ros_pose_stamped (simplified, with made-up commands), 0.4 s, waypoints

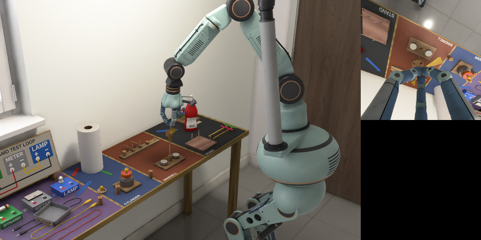R 345 277 203, 9 -3 -100, 12 99 -2, 0, tips 0 -7 147, 6 4 146, -7 5 147. Camera -777 1593 1021, 57 -70 -42, -77 -63 0
pose: {position: {x: 0.3449, y: 0.2771, z: 0.2031}, orientation: {x: 0.060, y: 0.997, z: -0.013, w: 0.048}}
gripper: {position: 0.0000}
thumb: {thumb_x: 0.0000, thumb_y: -0.0072, thumb_z: 0.1467}
index: {index_x: 0.0057, index_y: 0.0036, index_z: 0.1461}
middle: {middle_x: -0.0068, middle_y: 0.0048, middle_z: 0.1465}

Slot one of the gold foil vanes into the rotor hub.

pose: {position: {x: 0.3446, y: 0.2771, z: 0.1927}, orientation: {x: 0.014, y: 0.999, z: -0.013, w: 0.047}}
thumb: {thumb_x: 0.0000, thumb_y: -0.0013, thumb_z: 0.1440}
index: {index_x: 0.0023, index_y: 0.0017, index_z: 0.1449}
middle: {middle_x: 0.0000, middle_y: -0.0019, middle_z: 0.1423}
